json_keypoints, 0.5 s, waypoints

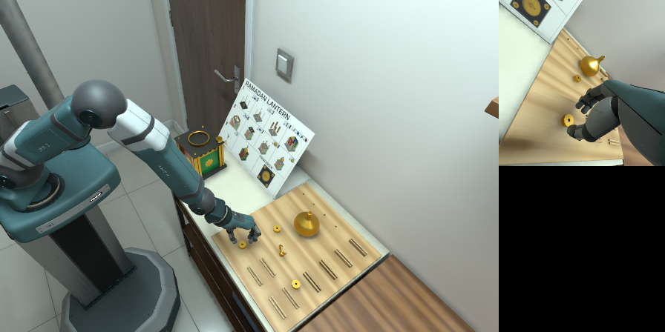R 500 361 56, 13 -11 -99, 62 78 0, 35, tips 16 21 124, 24 72 125, 6 72 125. Base. Camera 826 -14 943, -43 52 -73, 75 66 3
{"arm": {"points": [483.5, 373.6, 174.3, 482.3, 339.2, 56.0, 516.8, 382.6, 56.0], "thumb": [15.5, 21.5, 124.4], "index": [24.0, 71.8, 125.4], "middle": [6.2, 72.0, 125.4]}, "base": [0.0, 0.0, 0.000]}

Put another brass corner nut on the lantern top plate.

{"arm": {"points": [484.4, 371.9, 140.4, 483.6, 337.8, 22.0, 518.0, 381.2, 22.2], "thumb": [15.7, 21.8, 124.5], "index": [23.9, 71.7, 125.4], "middle": [6.2, 71.9, 125.4]}, "base": [-0.1, 0.0, 0.000]}
